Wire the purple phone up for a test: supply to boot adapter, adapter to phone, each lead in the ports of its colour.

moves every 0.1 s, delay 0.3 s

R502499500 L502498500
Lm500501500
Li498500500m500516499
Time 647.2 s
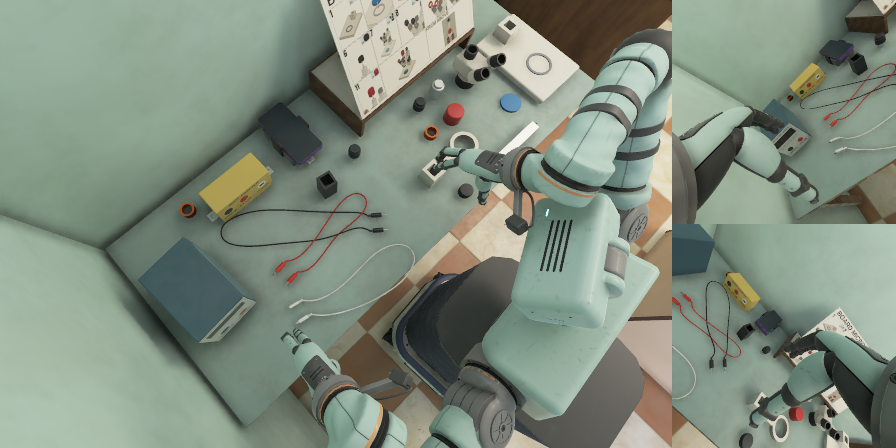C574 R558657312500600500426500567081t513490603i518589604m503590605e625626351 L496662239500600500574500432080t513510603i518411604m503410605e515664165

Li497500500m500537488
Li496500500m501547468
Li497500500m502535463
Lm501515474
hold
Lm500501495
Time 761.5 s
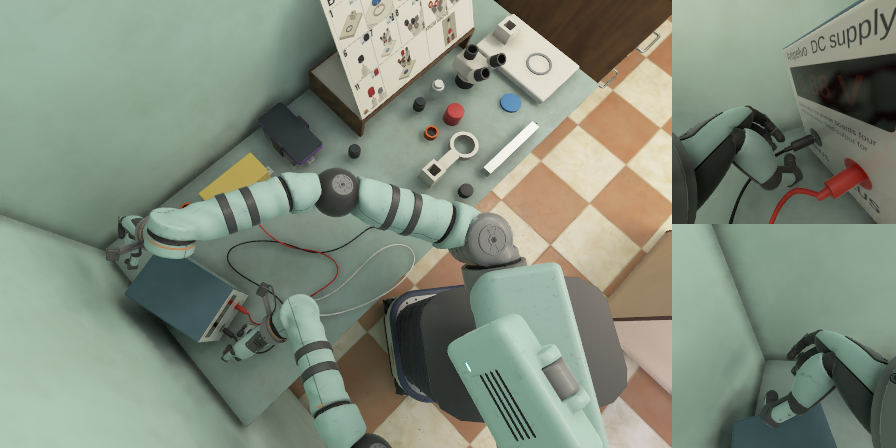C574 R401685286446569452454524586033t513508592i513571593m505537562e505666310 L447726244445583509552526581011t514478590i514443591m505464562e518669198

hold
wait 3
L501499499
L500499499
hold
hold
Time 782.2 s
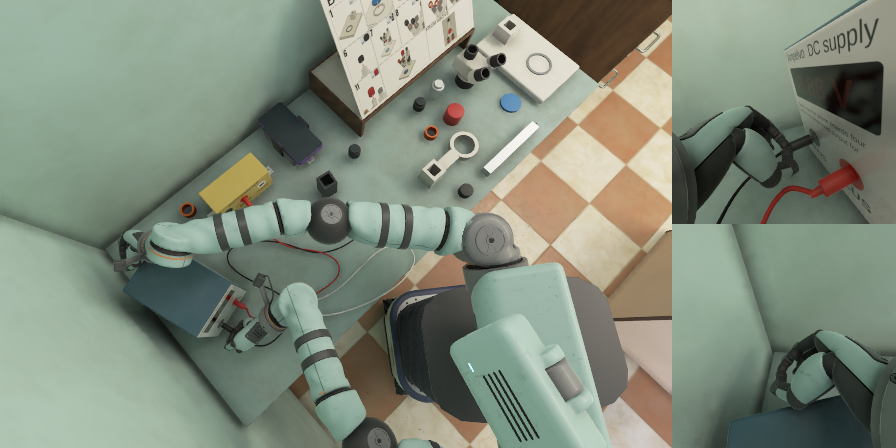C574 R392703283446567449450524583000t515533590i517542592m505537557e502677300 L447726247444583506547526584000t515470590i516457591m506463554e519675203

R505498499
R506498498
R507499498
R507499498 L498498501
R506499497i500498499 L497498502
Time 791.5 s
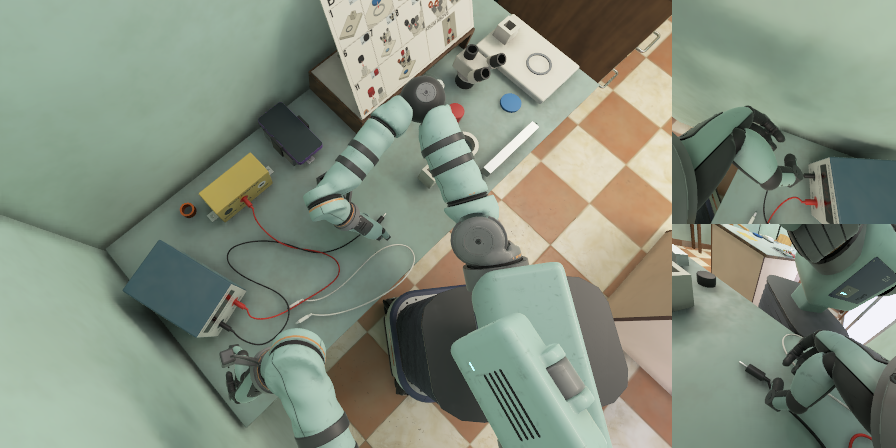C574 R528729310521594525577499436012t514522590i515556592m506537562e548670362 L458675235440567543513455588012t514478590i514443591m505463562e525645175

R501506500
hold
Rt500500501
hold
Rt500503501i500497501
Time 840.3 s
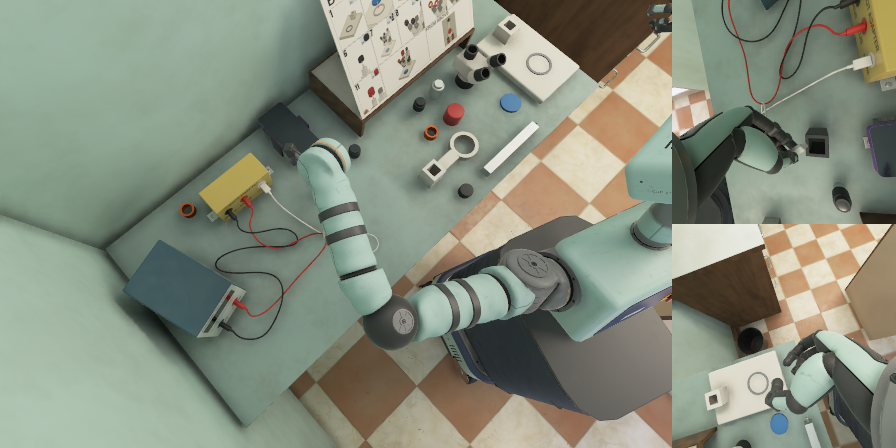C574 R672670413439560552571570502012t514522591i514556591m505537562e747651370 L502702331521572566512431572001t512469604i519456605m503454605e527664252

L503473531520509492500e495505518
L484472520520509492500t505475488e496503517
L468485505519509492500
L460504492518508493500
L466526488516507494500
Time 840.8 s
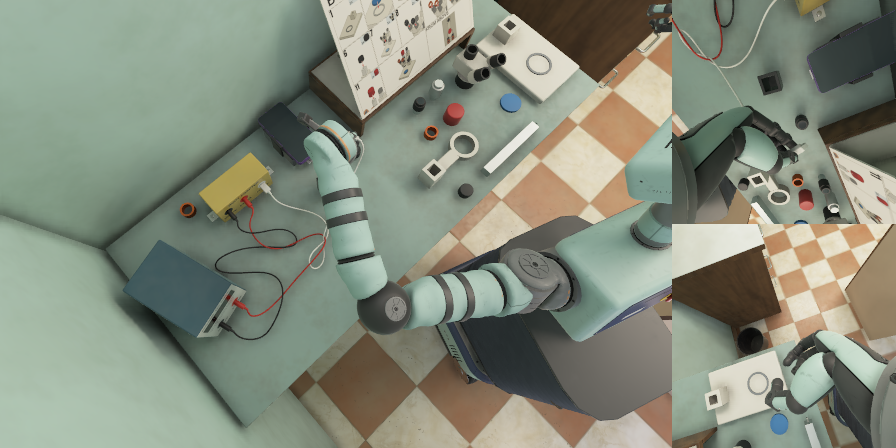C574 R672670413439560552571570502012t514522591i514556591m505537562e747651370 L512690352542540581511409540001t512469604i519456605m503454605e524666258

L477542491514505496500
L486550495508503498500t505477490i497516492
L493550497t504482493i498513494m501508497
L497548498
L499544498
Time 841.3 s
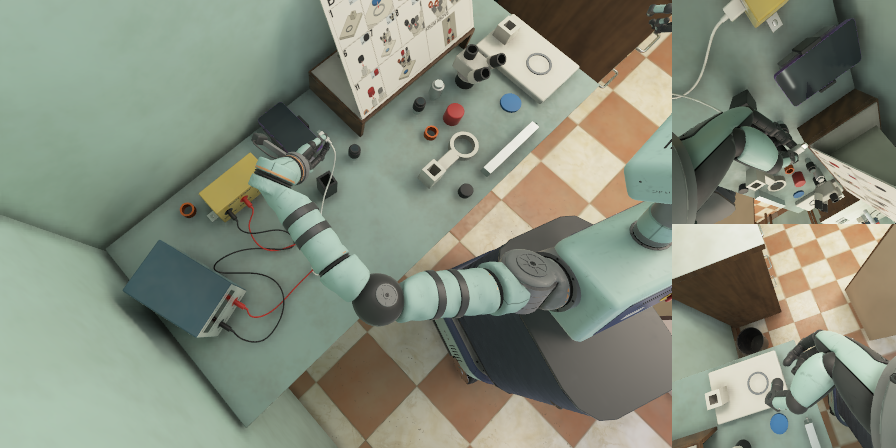C574 R672670413439560552571570502012t514522591i514556591m505537562e747651370 L496696350558508581503400508001t512469604i519456605m503454605e523671261

L500534498i494512494m501507496
L501522499t502480492
L502510499
hold
hold
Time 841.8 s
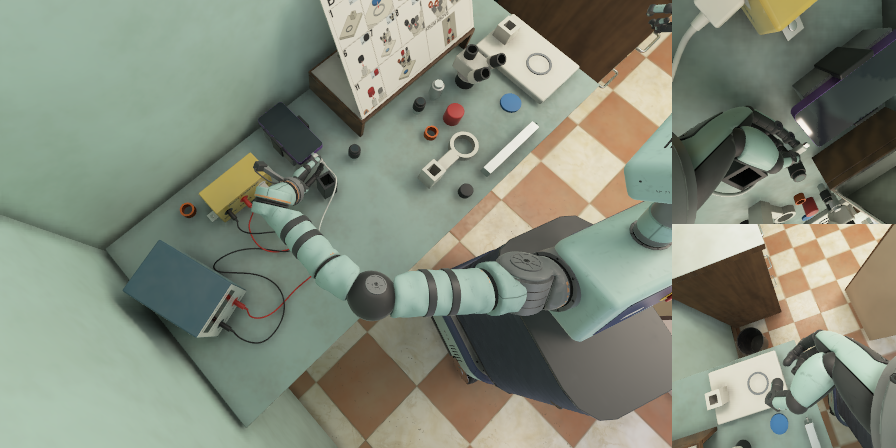C574 R672670413439560552571570502012t514522591i514556591m505537562e747651370 L493722350559506581502400506001t514470605i523458605m503455605e521679264

Li493512494
L501498500
L501498500499501498500t503479491i493513493
L501498500499503496500
L500498501498505495500
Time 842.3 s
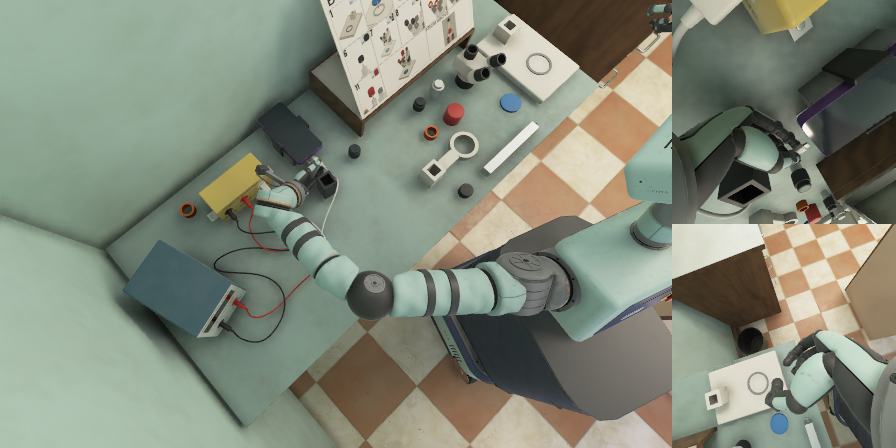C574 R672670413439560552571570502012t514522591i514556591m505537562e747651370 L493725349559506581502400506001t514471605i523458605m503455605e521680264

L500498501497506494500i496513494
L500498501497505495500
L501498500498504497500
Li500513494
hold
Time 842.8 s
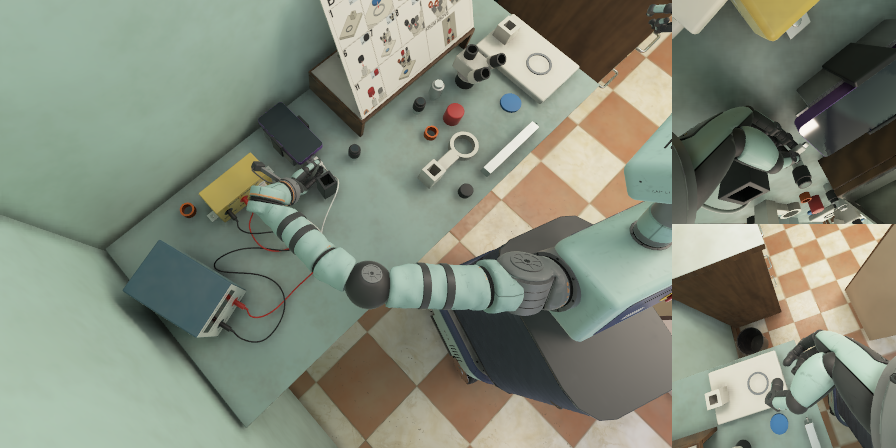C574 R672670413439560552571570502012t514522591i514556591m505537562e747651370 L492725350564504576495401509001t514470604i519457605m503456605e520684270

hold
L501498500t502481492i499515493m501505497
Lt501483493i499514494m501504498
L502498499501499501500t500485494i497512494m500504498
L502498499502497503500t501486495i496511495m500504498
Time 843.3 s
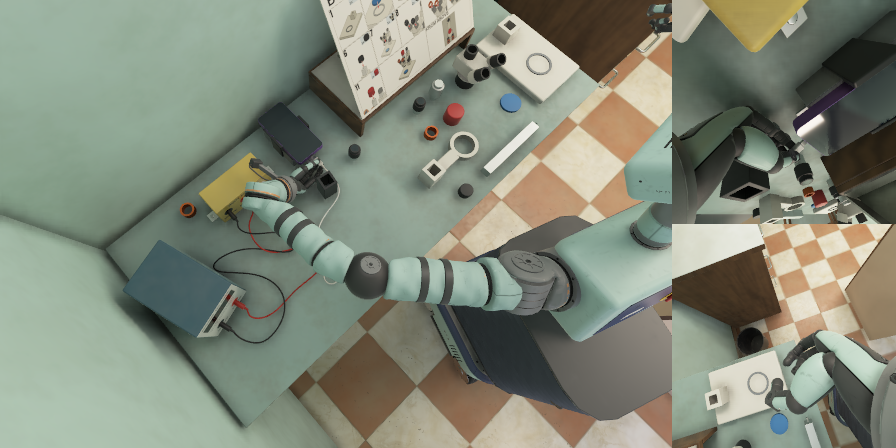C574 R672670413439560552571570502012t514522591i514556591m505537562e747651370 L492725350567503574493401511001t514469604i517455606m503456604e520685274

L502497498503495505500t501488496i499509496
L502497498503494506500t502489496i501508497
L502497499502495505500
L502498499502496504500t502489497m500503499
Lt501490497
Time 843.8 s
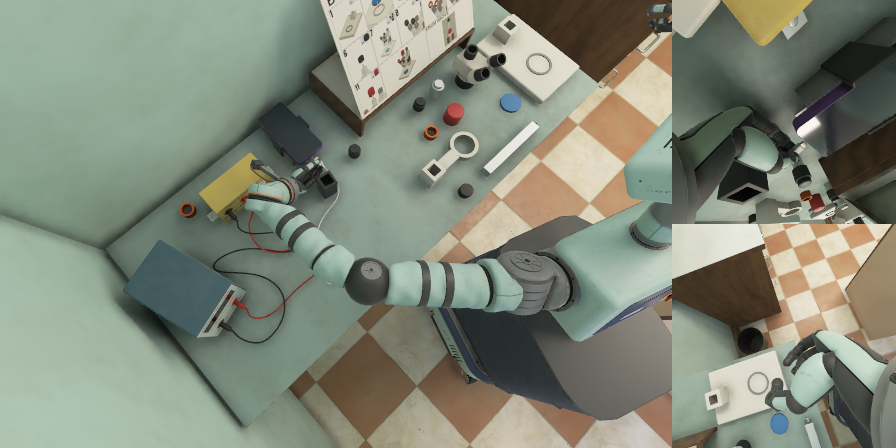C574 R672670413439560551571570502012t514522591i514556591m505537562e747651370 L492724350564504577496400509002t513470604i516455605m504455605e520684269

hold
hold
L501497500501501501500
L499497501502503503500i500507498
L499498501502504504500t501490497
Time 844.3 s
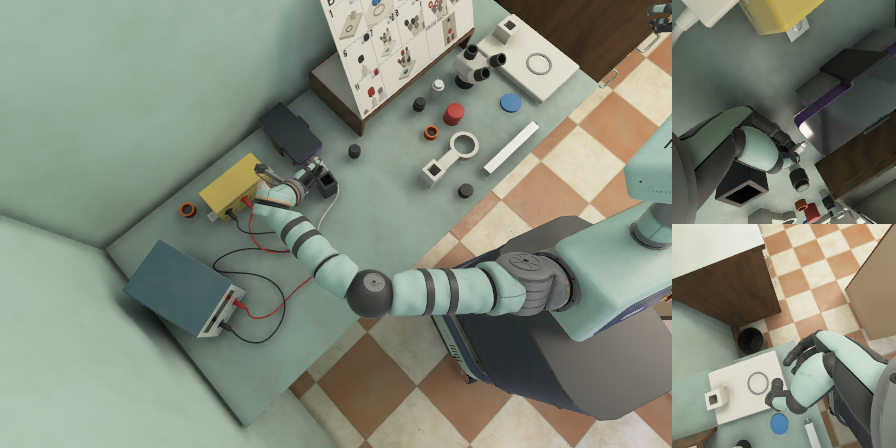C574 R672670413439560552571570502012t514522591i514556591m505537562e747651370 L493724350559506581502400506002t513470604i517455605m504455605e521681265

L499498501
L500498501
L500498501
L499498501t501489496i499509496
L499498502t502488496
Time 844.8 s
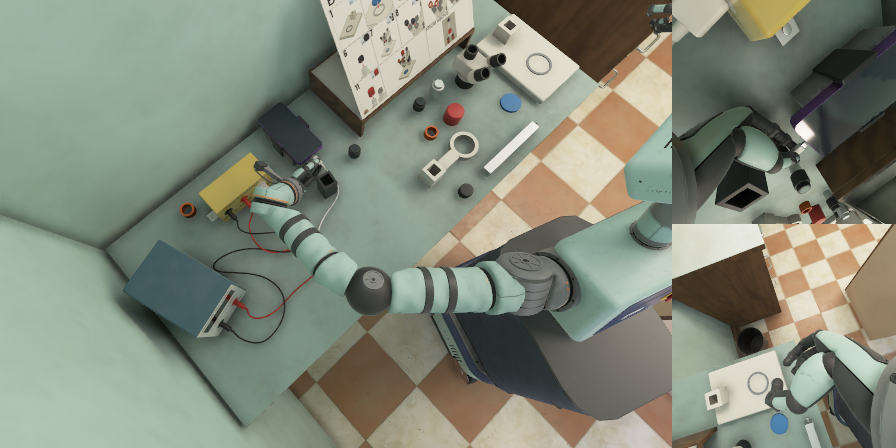C574 R672670413439560552571570502012t514522591i514556591m505537562e747651370 L492724351562506578506400504002t513470604i518455606m504455605e520682266

Lt502486495i499510495m500504498
Li499510496
L501498500t503487495
hold
hold
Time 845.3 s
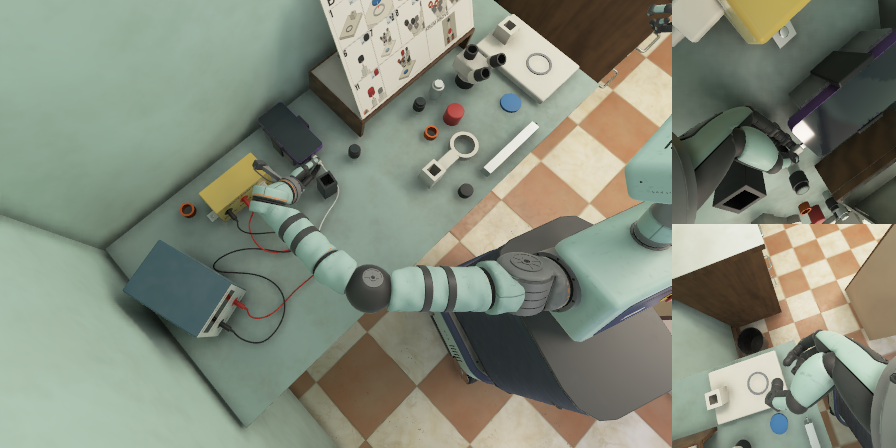C574 R672670413439560552571570502012t514522591i514556591m505537562e747651370 L491724351562506578506400504002t512470604i518456606m504455605e520683267

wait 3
L501498500
L501498499
L501498498
hold
Lt503489496i499509496
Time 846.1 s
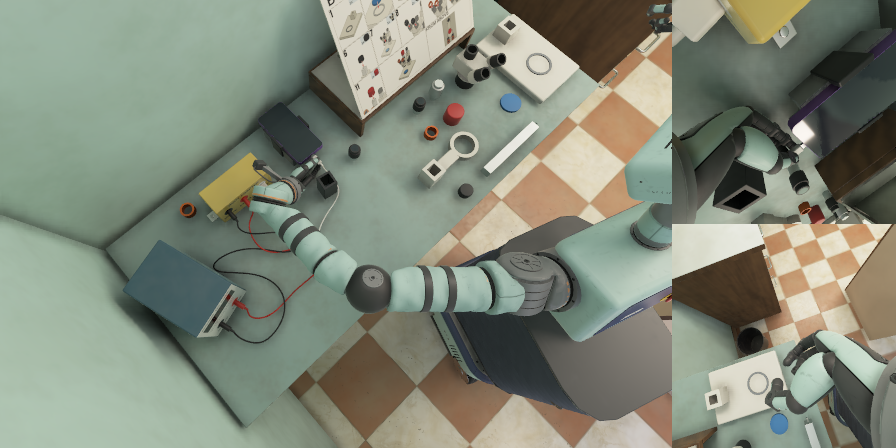C574 R672670413439560552571570502012t514522591i514556591m505537562e747651370 L491724351562506578506400504002t512469604i518455606m504455605e520682267

L500498500t502491497i499508497m500503498
L499498501i499507497
L499498501t503489497i499508497
L499499502t503488496i499509496
L499499503t503486496i500510496m500504499
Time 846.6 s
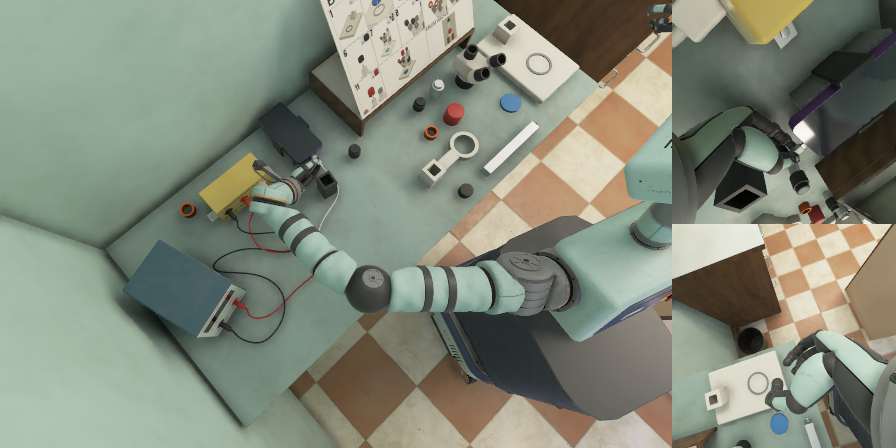C574 R672670413439560552571570502012t514522591i514556591m505537562e747651370 L491724351562506578506400504002t513470604i518456606m504455605e520682267

L499498503t504486495
hold
L501499500
L501498500
hold
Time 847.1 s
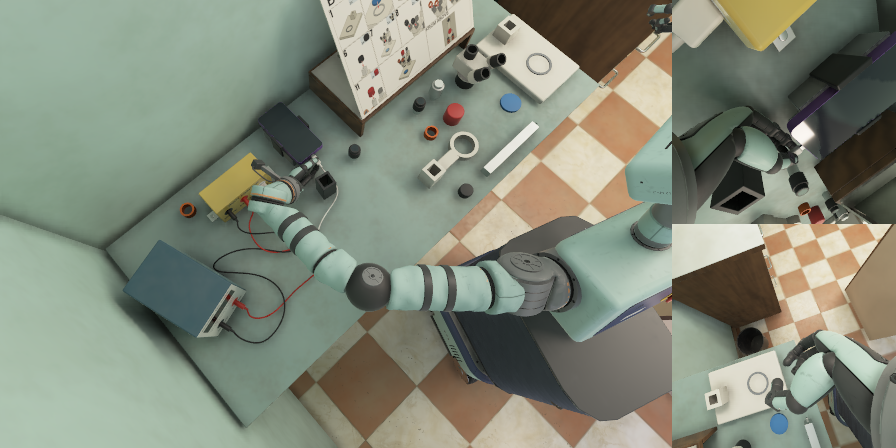C574 R672670413439560552571570502012t514522591i514556591m505537562e747651370 L490724351562506578506400504002t511469604i518456606m504455605e520683268

hold
Lt506487496m500505497
hold
hold
L502497500
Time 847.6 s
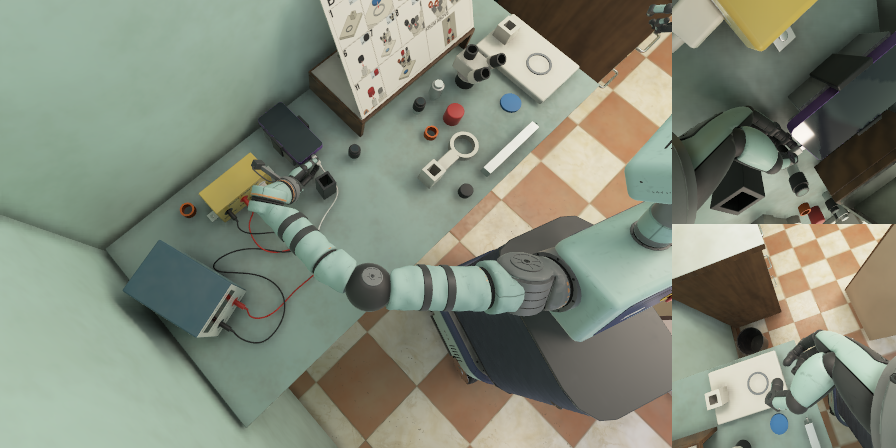C574 R672670413439560552571570502012t514522591i514556591m505537562e747651370 L490724351562507578506400504001t511469604i519456606m504454605e520683268

L503497499t507486495i498510496
L503498498500498499500
L503498499500497499500
L503498499499496498500t505491497i498508497m500503499
L503498498499494498500
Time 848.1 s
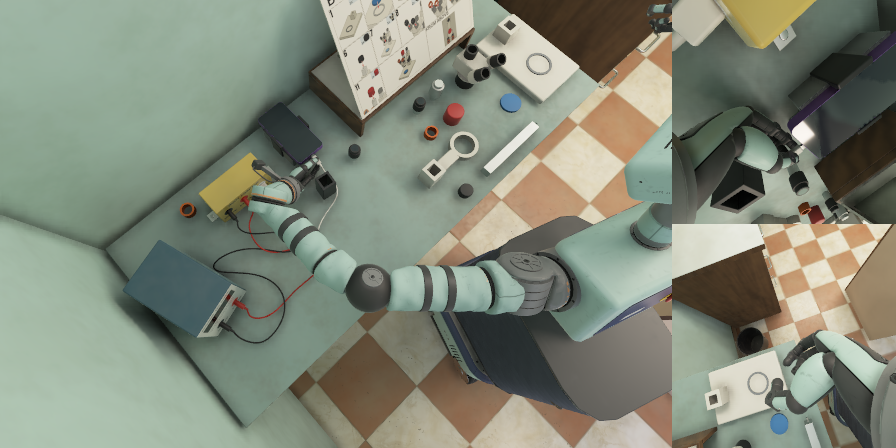C574 R672670413439560552571570502012t514522591i514556591m505537562e747651370 L491724351562507578506400504002t512470604i519455606m504455605e520683267

L503498498500495498500i499508497
L502498498500496499500t504490497i500507497
hold
hold
hold
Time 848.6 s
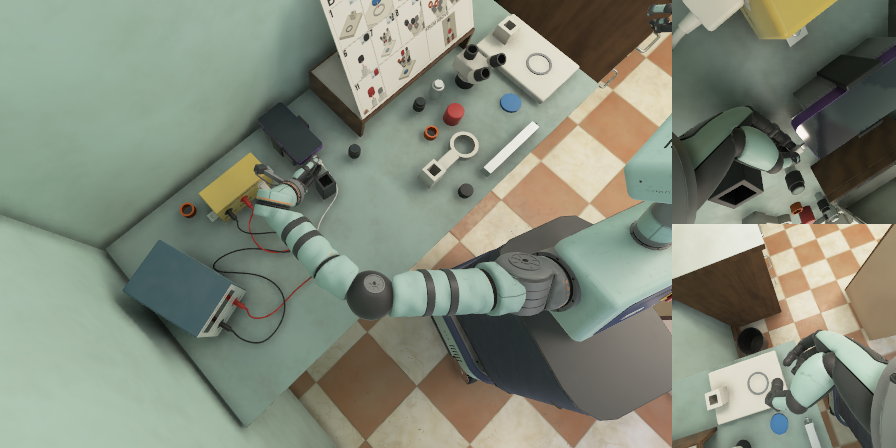C574 R672670413439560552571570502012t514522591i514556591m505537562e747651370 L492724351555505583502400505002t514470604i517456606m504455605e521681264

hold
hold
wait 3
L500498498
hold
L499499499
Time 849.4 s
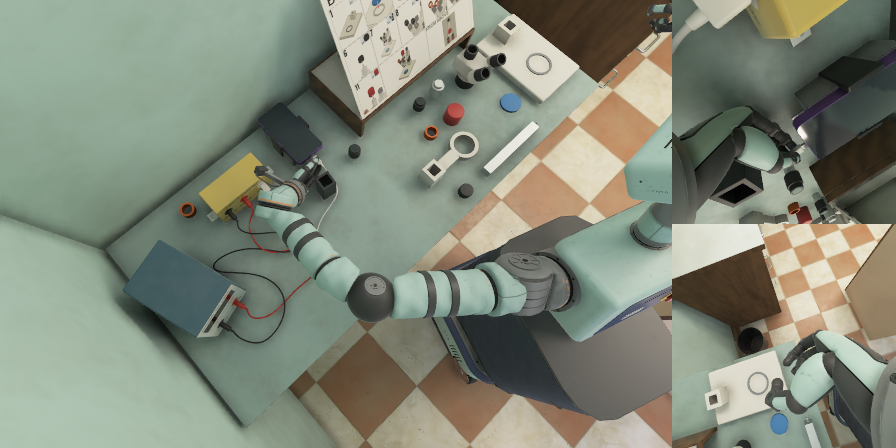C574 R672670413439560552571570502012t514522591i514556591m505537562e747651370 L492724351554505584502400505002t514470605i518455606m504455605e521680263

L499499500
L500498501t502490497m500502499
L500498502t502488496i499508497
L499498502t502487495m500503498
Lt503486495i499510496m500504498
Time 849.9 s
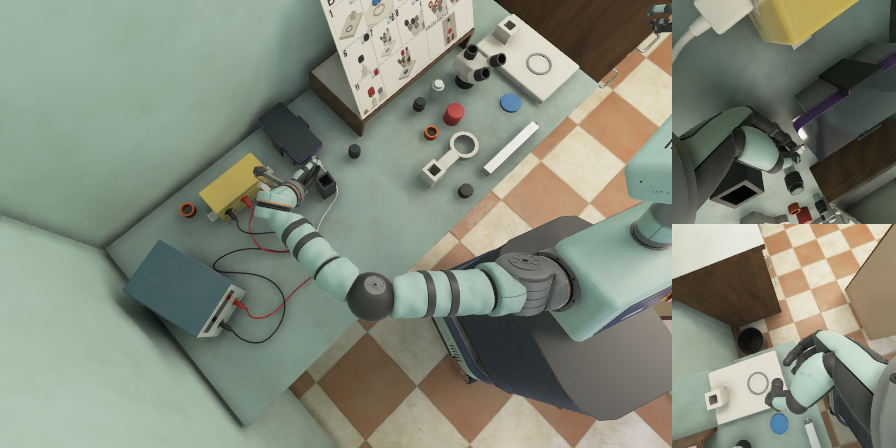C574 R672670413439560552571570502012t514522591i514556591m505537562e747651370 L491724350554505584502400505002t514470605i518456605m504455605e521680263

hold
L500498501
hold
hold
L501498499
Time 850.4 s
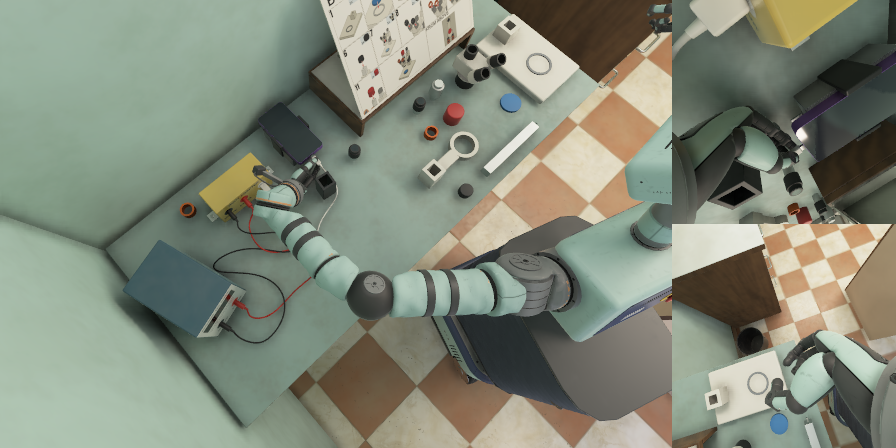C574 R672670413439560552571570502012t514522591i514556591m505537562e747651370 L491724351554505584502400505002t512469604i517456606m503455605e521681264

L502498498
L503498499
Lt503491497i500507497m500503499
hold
hold
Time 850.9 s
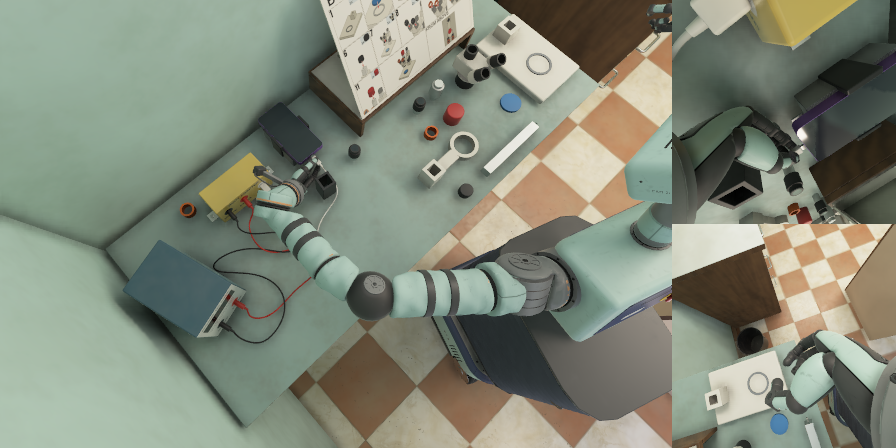C574 R672670413439560551571570502012t514522591i514556591m505537562e747651370 L491724351554505584502400505002t513470604i517456606m503455605e521681264

Lt502490497
hold
hold
hold
L502498499
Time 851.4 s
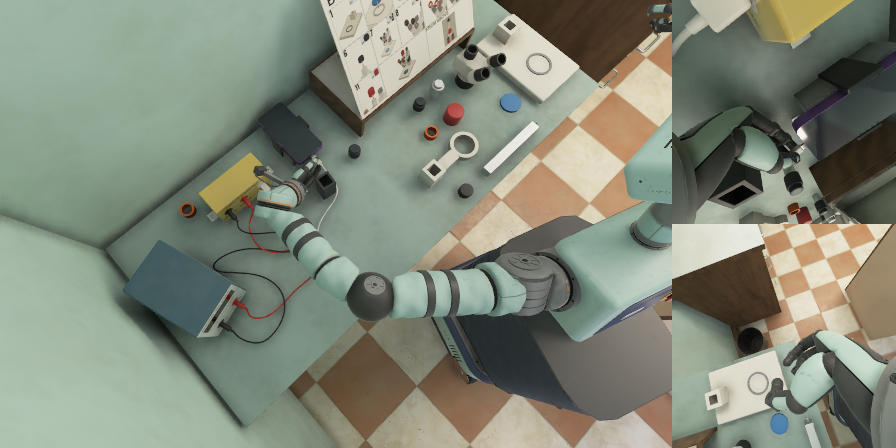C574 R672670413439560552571570502012t514522591i514556591m505537562e747651370 L491724351554505584502400505002t513470604i518456605m503455605e521680263

hold
hold
hold
L502498500
hold
L501498501
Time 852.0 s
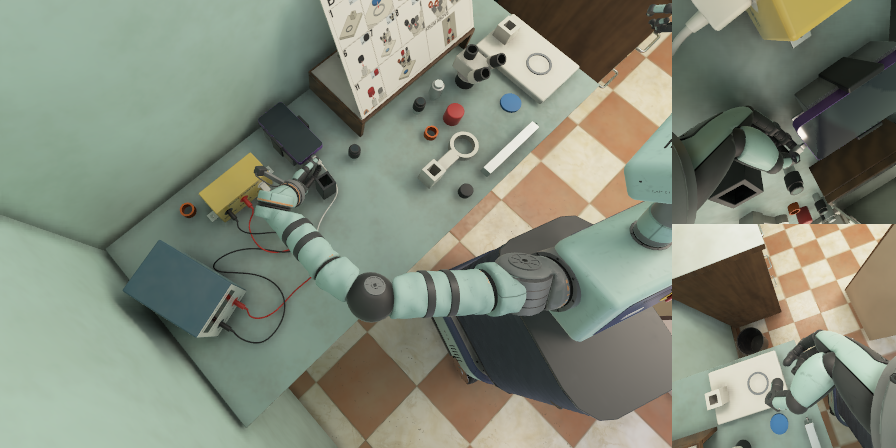C574 R672670413439560552571570502012t514522591i514556591m505537562e747651370 L491724351554505584502400505002t513470604i518456605m503455605e521680263

hold
L500498501
L500498502t502488496i499508497m501504498
L500498502t502487496i498509497
Lt502486495i498509496
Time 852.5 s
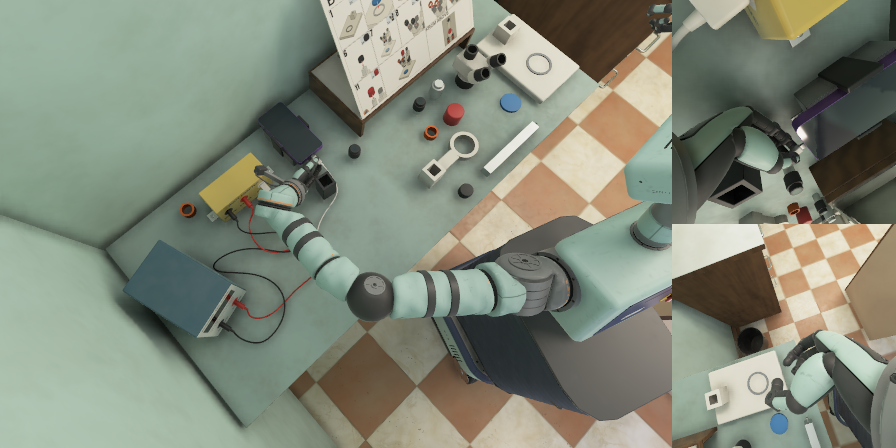C574 R672670413439560552571570502012t514522591i514556591m505537562e747651370 L491724351554505584502400505002t513470604i518456605m503455605e521680263

Li499509496
hold
Lt504487495
hold
Lt504484494i499511496m500506497
